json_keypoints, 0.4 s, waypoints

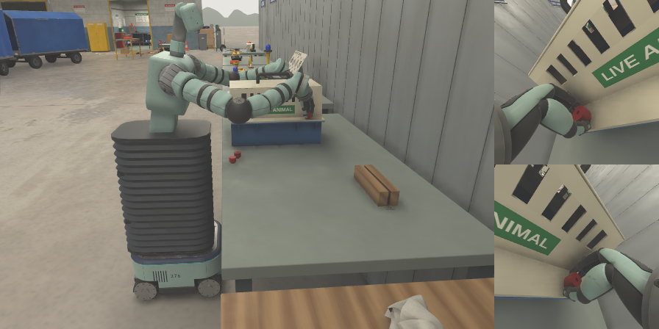R 624 -152 145, 13 18 -98, 55 81 22, 22, tips 12 21 104, 18 54 105, 3 56 105. L 629 185 144, 11 -20 -97, -47 85 -23, 21, tips 14 -22 104, 18 -57 106, 3 -54 105. Base. Camera 284 -1614 507, 5 93 -37, 100 -6 -2
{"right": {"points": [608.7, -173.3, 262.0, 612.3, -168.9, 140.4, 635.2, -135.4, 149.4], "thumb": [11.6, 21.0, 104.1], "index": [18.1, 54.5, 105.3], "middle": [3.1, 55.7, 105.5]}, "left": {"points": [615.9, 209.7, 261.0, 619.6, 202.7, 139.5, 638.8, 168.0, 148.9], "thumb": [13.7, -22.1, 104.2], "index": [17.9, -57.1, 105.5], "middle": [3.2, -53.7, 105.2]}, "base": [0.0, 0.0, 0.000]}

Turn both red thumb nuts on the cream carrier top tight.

{"right": {"points": [596.6, -160.1, 262.0, 611.1, -155.1, 142.2, 635.9, -146.5, 148.6], "thumb": [14.0, 31.6, 101.4], "index": [17.7, 45.0, 102.5], "middle": [3.6, 50.5, 103.8]}, "left": {"points": [635.2, 213.0, 259.9, 632.6, 197.0, 140.3, 629.1, 172.3, 146.5], "thumb": [13.2, -33.9, 101.2], "index": [17.4, -44.1, 101.7], "middle": [3.9, -48.3, 103.0]}, "base": [-0.2, 1.0, 0.000]}
